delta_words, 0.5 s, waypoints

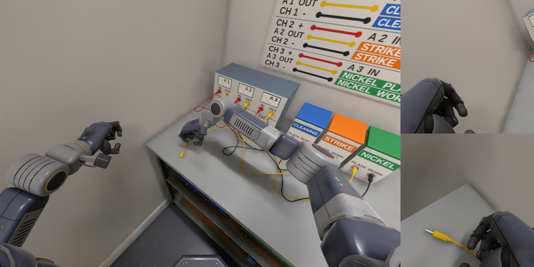R -37 534 453, 0 100 -8, -92 3 39, 10, tips 18 29 106, 18 65 108, 6 44 74, -10 40 66, -21 39 59. L -270 402 356, 14 87 48, 0 48 -88, 10, tips 17 -29 106, 18 -65 108, 7 -44 74, -10 -40 66, -21 -39 60. Base. Head 0 46. Camera 582, 0 72 70, 100 0 0

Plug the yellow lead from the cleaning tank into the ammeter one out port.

R left 40 down 9 away 7 tipaway 2 ccw 10 tipleft 2 open 1t500500500m500500500r500500500l500500500 L right 0 close 1t500500500i500500500m500500500r500500499l499500500 B500500500 E500500
